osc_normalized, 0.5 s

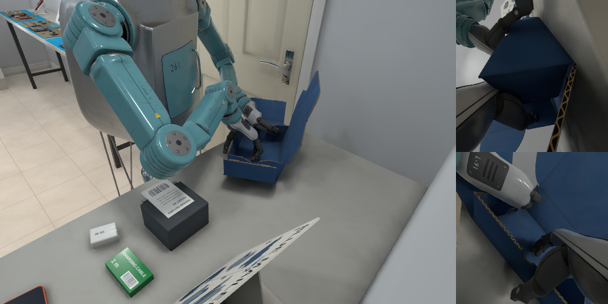R 334 -25 25, -18 -4 -98, 95 26 -19, 77, tips 15 -1 124, 21 90 125, 4 91 125. L 421 109 51, 89 9 -46, -25 92 -31, 0, tips 10 -41 123, 19 -51 124, 5 -55 127. Base. Camera 518 -745 555, -24 78 -58, 95 32 3

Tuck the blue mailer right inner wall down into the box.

[0.000, 0.000, 0.000, 0.000, 0.000, 0.000, -1.00, -0.001, -0.012, 0.000, 0.003, 0.045, -0.009, 0.000, 0.028, 0.003, -0.010, 0.004, -0.004, 0.001, -0.002, 0.012, 1.00, 0.005, 0.006, 0.001, 0.000, 0.008, -0.006, 0.000, 0.005, -0.006, 0.000, 0.000, 0.000]
